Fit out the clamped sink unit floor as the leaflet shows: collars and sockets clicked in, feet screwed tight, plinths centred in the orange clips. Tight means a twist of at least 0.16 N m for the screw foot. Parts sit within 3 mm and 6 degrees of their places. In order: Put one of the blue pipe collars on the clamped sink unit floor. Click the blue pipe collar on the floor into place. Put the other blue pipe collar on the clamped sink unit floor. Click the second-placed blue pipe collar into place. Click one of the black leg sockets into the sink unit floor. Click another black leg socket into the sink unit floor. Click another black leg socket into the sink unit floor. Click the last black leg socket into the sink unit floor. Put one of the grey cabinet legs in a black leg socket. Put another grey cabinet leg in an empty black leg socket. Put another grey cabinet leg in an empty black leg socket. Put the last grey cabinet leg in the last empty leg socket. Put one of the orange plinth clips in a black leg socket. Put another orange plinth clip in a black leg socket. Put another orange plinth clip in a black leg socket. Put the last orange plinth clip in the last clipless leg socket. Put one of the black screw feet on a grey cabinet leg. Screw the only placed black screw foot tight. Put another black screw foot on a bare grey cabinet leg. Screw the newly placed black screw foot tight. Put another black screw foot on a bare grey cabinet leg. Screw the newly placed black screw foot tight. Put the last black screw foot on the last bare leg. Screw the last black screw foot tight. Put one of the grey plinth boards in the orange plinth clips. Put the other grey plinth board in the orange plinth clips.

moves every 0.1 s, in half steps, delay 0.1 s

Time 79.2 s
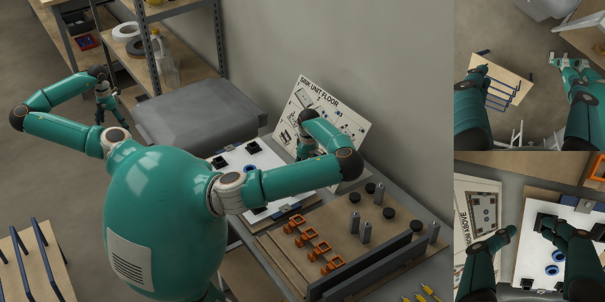C540 R550796566500600498428498431042t500470646i512529647m488529646e561725492 L362770630500600500584500446126t500575645i512426647m488426647e308719579

R611490440500490500500e490490440
R619492457500490500500e492490469
R621490473499490498500e500504492
R625490484499488498500e505508515
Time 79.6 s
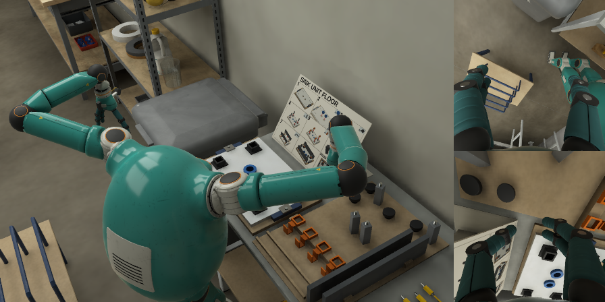C540 R571794555499600498433498426042t500470646i512529647m488529646e560723483 L362770630500600500584500446126t500575645i512426647m488426647e308719579

R625494490497490499500
R612490497499492498500
R589502497499492498500
R556510499
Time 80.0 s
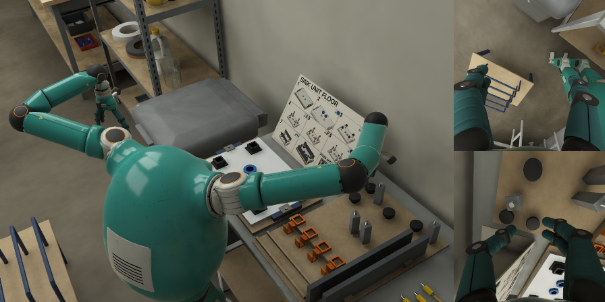C540 R597792552499600497438497422042t500470646i512529647m488529646e561726489 L362770630500600500584500446126t500575645i512426647m488426647e308719579

R527518500
hold
R503504501
hold
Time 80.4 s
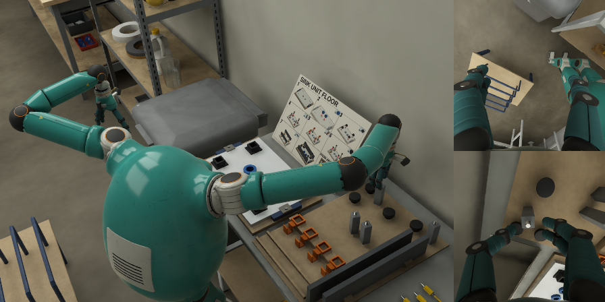C540 R605795552499600497440497420042t500470646i512529647m488529646e562728493 L362770630500600500584500446126t500575645i512426647m488426647e308719579

hold
hold
R500510500
R502520499500502500500
R503534501500504500500
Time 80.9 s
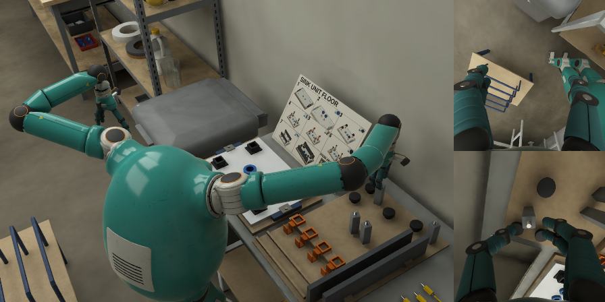C540 R605796552500600497439498420042t500470646i512529647m488529646e562729493 L362770630500600500584500446126t500575645i512426647m488426647e308719579

R504544501500504500500
R504548499
R502546499
R500536500
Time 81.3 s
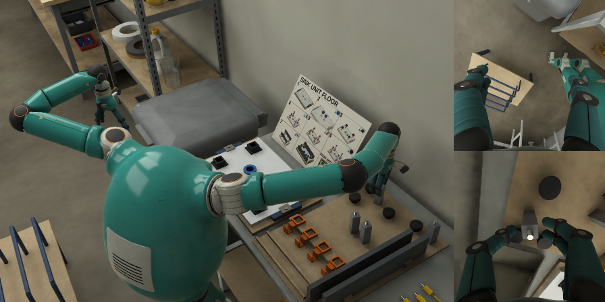C540 R606804552500600497438498422042t500470646i512529647m488529646e563732494 L362770630500600500584500446126t500575645i512426647m488426647e308719579

R500526500
R500512500
R500504500
hold
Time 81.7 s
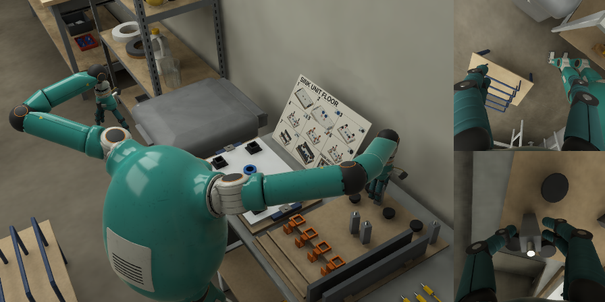C540 R606810552500600497438498422042t500470646i512529647m488529646e563734495 L362770630500600500584500446126t500575645i512426647m488426647e308719579

hold
Rt500509500i500491500m500492500
Rt500512500i500487500m500488500
Rt500513499i500487499m500488500
Rt500506500i500493499m500495500
Rt500504498m500498499
